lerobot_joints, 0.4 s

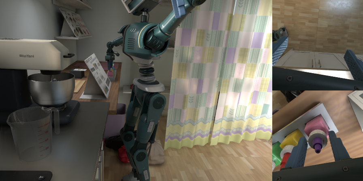R joints 74 131 -104 123 -94 63 -153, 123 -530 969, -1 2 -100, 60 80 1, 42. L joints 27 141 -27 80 -63 116 -59, 144 608 1383, -29 13 -95, 42 91 0, 110. Torso joints 495. Base. Camera 533 1240 1321, -34 -89 -30, -94 34 5
{"right_j1.pos": 73.9, "right_j2.pos": 131.4, "right_j3.pos": -103.9, "right_j4.pos": 122.7, "right_j5.pos": -93.9, "right_j6.pos": 63.0, "right_j7.pos": -152.7, "right_grip.pos": 39, "left_j1.pos": 27.0, "left_j2.pos": 141.0, "left_j3.pos": -27.2, "left_j4.pos": 80.0, "left_j5.pos": -63.4, "left_j6.pos": 115.8, "left_j7.pos": -59.0, "left_grip.pos": 100, "t1.pos": 494.8, "forward.pos": 0.0, "left.pos": 0.0, "turn_left.pos": 0.0}

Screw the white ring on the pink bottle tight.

{"right_j1.pos": 73.2, "right_j2.pos": 132.0, "right_j3.pos": -104.0, "right_j4.pos": 123.5, "right_j5.pos": -94.5, "right_j6.pos": 61.4, "right_j7.pos": -166.4, "right_grip.pos": 20, "left_j1.pos": 27.0, "left_j2.pos": 141.0, "left_j3.pos": -27.2, "left_j4.pos": 80.1, "left_j5.pos": -63.4, "left_j6.pos": 115.8, "left_j7.pos": -59.0, "left_grip.pos": 100, "t1.pos": 494.9, "forward.pos": 0.0, "left.pos": 0.0, "turn_left.pos": 0.0}
